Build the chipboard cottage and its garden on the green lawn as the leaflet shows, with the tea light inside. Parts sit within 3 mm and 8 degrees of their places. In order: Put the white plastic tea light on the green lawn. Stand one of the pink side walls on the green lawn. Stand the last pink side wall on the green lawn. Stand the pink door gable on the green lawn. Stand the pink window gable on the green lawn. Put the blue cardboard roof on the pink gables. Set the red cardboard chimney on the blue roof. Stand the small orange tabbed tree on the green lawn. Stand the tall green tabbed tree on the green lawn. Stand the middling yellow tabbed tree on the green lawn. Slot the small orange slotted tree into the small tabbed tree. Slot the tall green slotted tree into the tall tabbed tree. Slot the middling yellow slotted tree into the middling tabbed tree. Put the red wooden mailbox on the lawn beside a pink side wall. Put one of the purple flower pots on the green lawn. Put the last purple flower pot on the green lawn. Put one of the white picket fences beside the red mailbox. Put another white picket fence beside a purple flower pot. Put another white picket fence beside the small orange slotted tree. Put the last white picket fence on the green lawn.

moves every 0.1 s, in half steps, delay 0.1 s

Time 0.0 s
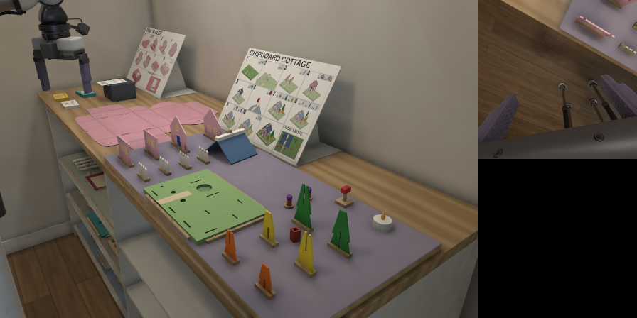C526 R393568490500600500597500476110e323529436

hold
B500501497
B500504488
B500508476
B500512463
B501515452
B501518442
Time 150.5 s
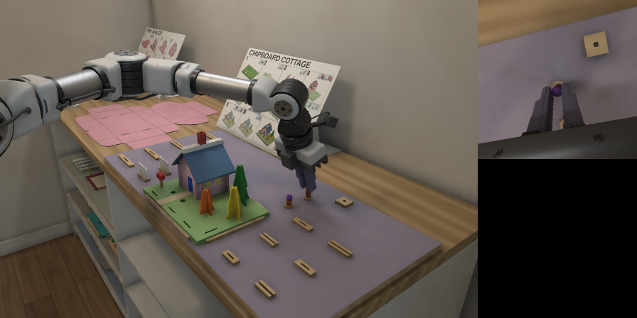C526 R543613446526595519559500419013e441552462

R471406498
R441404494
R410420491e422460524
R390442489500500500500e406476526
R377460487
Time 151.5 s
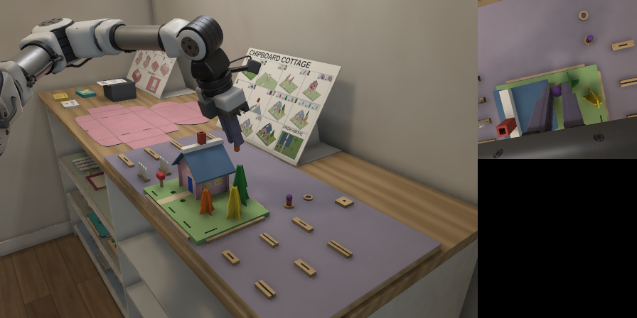C526 R498584442526594520559500419013e404536469

R374512484
R384538486e382538479
R416578490
R455606493
R485612497
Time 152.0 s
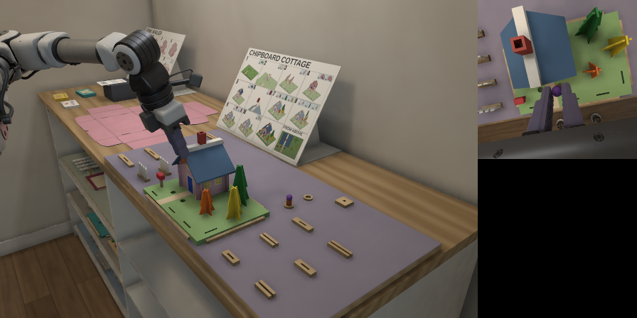C526 R471593440526595520559501419013e375542466

R496598498
R499570498
R499544498
R500520500
hold
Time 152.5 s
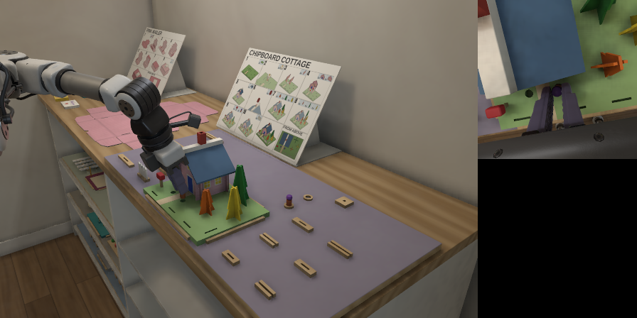C526 R470612440525595519559501419013e373552466

hold
R500500500
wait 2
R500502500
R498504501501500502500
R497506499500500504500
R499508498e508508502
R500510500
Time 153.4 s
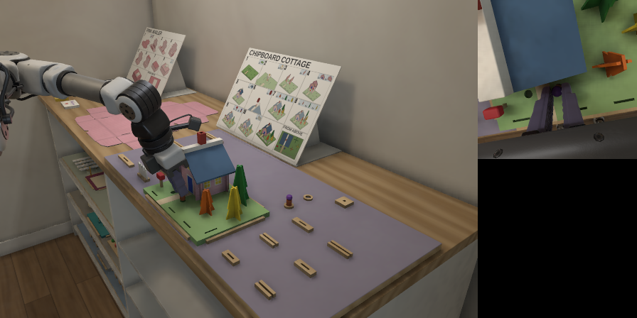C526 R470613440524595520559502419013e374552466

R500510500
R500510500
R500510500
R500508500
R500504500
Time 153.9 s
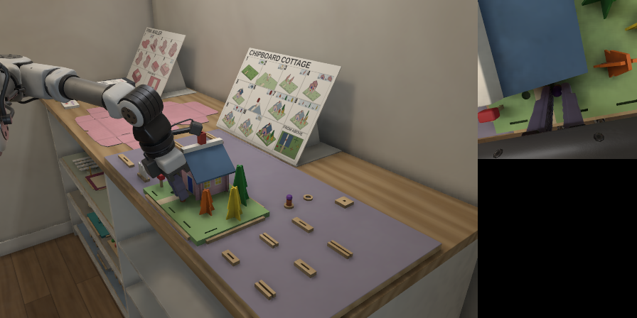C526 R470616440524595520559502419013e374554466

hold
hold
R500500500
hold
hold
hold
R500500500500500500510
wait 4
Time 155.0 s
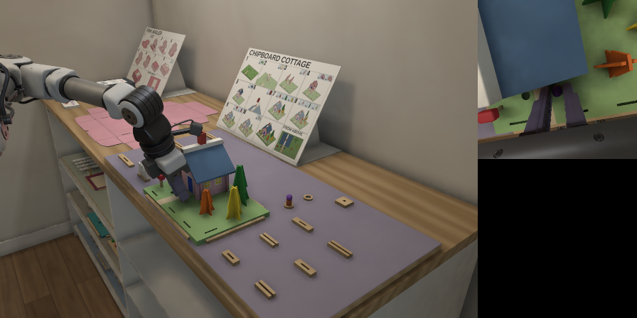C526 R470616440524595520559502419023e374554466

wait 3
R500490500
R500476500500500500509
R500450500
R500424500
R501398502e496450498
